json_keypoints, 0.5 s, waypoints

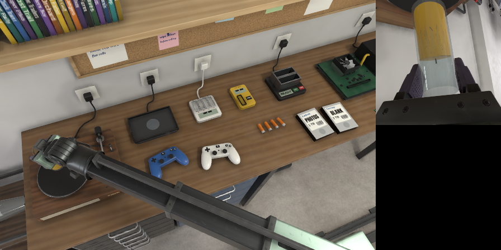R 716 700 240, 53 56 -64, -73 69 0, 55. Base. Camera 210 390 1018, 48 -19 -85, -35 -94 2
{"arm": {"points": [652.5, 633.2, 317.1, 743.4, 674.4, 240.5, 688.6, 726.1, 240.4]}, "base": [0.0, 0.0, 0.000]}

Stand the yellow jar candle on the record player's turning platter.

{"arm": {"points": [652.6, 636.5, 317.5, 738.5, 682.7, 240.6, 691.2, 726.0, 240.6]}, "base": [-0.1, -0.5, 0.000]}
